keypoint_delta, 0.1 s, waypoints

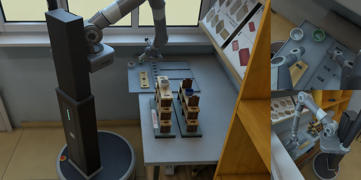R 87 929 1707, -34 83 45, 81 1 58, 63, tips 0 -44 175, 30 124 158, 0 42 178, -30 125 157. Base. Camera 1015, 1 58 82, 100 -1 0

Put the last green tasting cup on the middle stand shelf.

R487516539503501498493499498t500500500i500501499m500500500r500500500 B500500500
